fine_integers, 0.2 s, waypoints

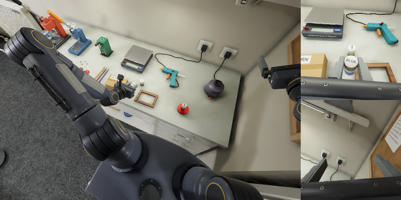R 497 -220 476, 97 16 -18, 22 -88 42, 110. L 410 319 107, 83 -4 -56, -5 -100 0, 28. Camera 30 28 777, 43 20 -88, 42 -91 0
49713,-21984,47570,21773,6839,18852,11000,41042,31900,10712,27488,-757,14677,2849

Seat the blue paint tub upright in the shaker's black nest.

49712,-21977,47574,21772,6833,18863,11000,41047,31916,11258,27493,-749,14672,2588
